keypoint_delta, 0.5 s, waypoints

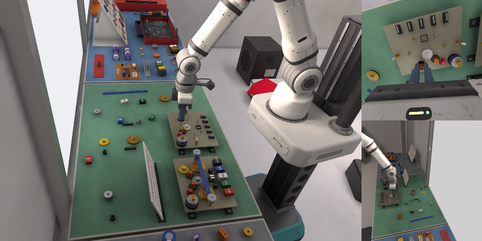R 72 659 837, 1 100 0, 7 0 -100, 11. Base. Camera 730, 7 63 77, 99 -10 0

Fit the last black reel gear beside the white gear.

R500505500500500490499500510 B500500500
